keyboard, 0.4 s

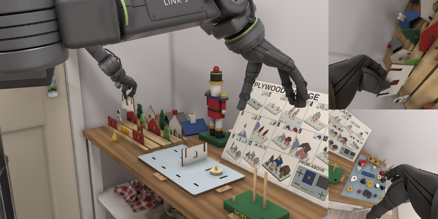R 176 163 603, 0 100 0, 98 0 21, 81, tips 13 -10 103, 18 89 104, 3 90 105, -11 90 102, -24 88 86. L -171 360 1505, -21 88 41, -85 4 -52, 1, tips 13 -32 104, 20 -46 105, 4 -45 105, -8 -35 48, -18 -34 44. Base. Camera 1280, -1 27 96, 100 4 0

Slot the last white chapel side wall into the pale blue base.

L> a2 r3 s6 k2 q2 j1 x1 thumb -1 1 -1 index -1 2 -1 ring -1 -1 -2 little 0 -1 -1
